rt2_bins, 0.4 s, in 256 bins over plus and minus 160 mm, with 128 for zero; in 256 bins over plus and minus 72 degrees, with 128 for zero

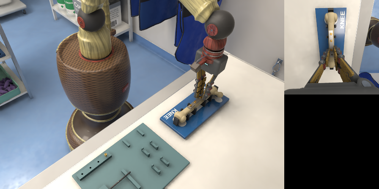R 640 -154 77, 0 -1 -100, -96 28 0, 15. Base. Camera 757 -825 730, -34 61 -72, 88 48 0

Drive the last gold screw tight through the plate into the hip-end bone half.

0 128 128 128 128 128 128 255 128 128 128
